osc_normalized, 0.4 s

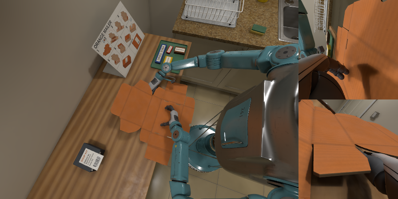R 584 -146 864, 17 26 -95, 53 79 31, 30, tips 56 104 74, 27 143 97, 4 153 102. L 434 -3 916, 62 -6 -78, 4 100 -5, 95, tips 14 9 124, 21 -102 125, 4 -100 125. Base. Camera 398 228 1762, 18 -34 -92, -94 -32 -7

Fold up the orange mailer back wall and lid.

[0.000, 0.005, 0.006, 0.004, -0.004, 0.014, 0.39, -0.002, 0.007, 0.001, 0.000, 0.000, 0.000, 0.000, 0.000, 0.000, 0.000, 0.000, 0.000, 0.000, 0.000, 0.000, -0.66, 0.003, -0.006, -0.002, 0.005, 0.007, 0.000, 0.000, 0.000, 0.000, 0.000, 0.000, 0.000]
